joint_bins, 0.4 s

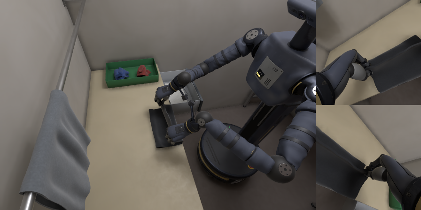R joints 46 14 -42 92 8 -91 36, 630 -105 885, 5 -15 -99, 100 0 6, 0, tips 17 46 125, 23 57 127, 4 53 126, -13 47 122, -28 49 109. L joints 60 37 -66 97 39 -67 61, 624 125 884, 6 -17 -98, -100 0 -6, 0, tips 15 -35 125, 22 -49 125, 5 -46 124, -12 -47 121, -27 -49 109. Torso joints 666. Base. Camera 779 529 1636, -13 -63 -76, -98 20 0

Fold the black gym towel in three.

136 119 129 91 135 142 119 0 128 128 128 128 128 128 128 128 128 128 128 128 128 128 128 133 116 122 94 144 139 113 0 128 128 128 128 128 128 128 128 128 128 128 128 128 128 128 127 128 128 128
